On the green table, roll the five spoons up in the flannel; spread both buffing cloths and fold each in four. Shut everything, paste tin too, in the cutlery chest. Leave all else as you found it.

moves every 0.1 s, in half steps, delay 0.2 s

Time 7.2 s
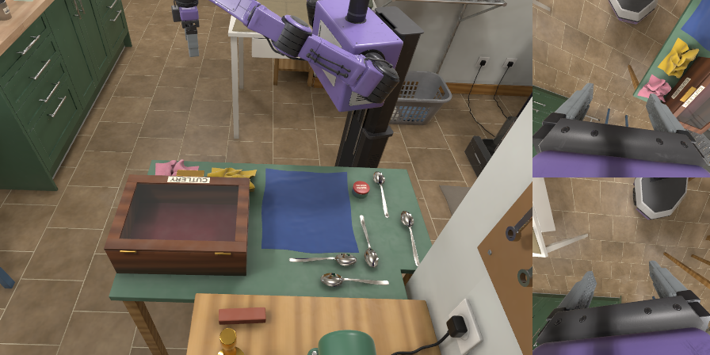C547 R480658641500600500525500403094e545642678 L438646519500600500525500403094e512621493

B568500499
B565500499
B560500499
B554500499
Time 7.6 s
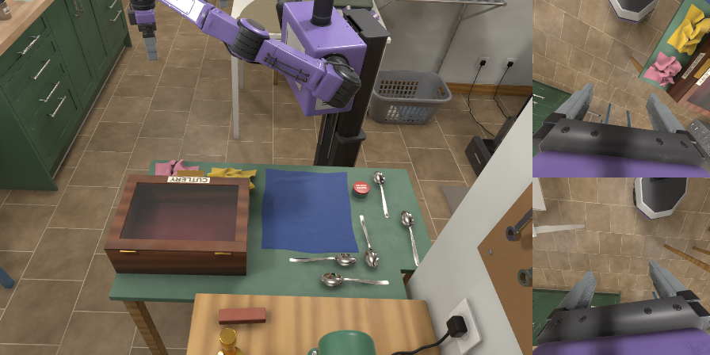C547 R452658634500600500524500403094e517642671 L410647512500600500524500403094e485621486

B547500499
B540500499
B532500499
B524500500
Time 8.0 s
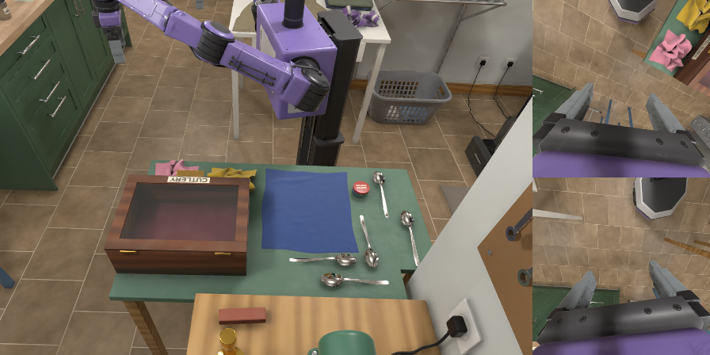C547 R433658629500600500524500403094e498642666 L390647508500600500524500403094e465621481

B515500500
hold
B501500504
B500500511
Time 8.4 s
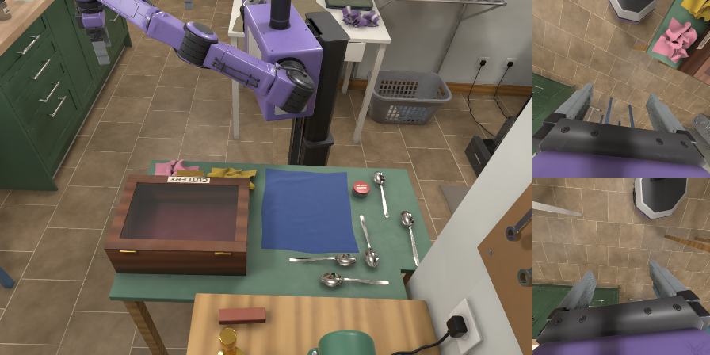C547 R426658628500600500524500403094e491642665 L383647506500600500524500403094e458621480

B500500520
L497502495 B500500528
R495500496 B500500536
B500500543
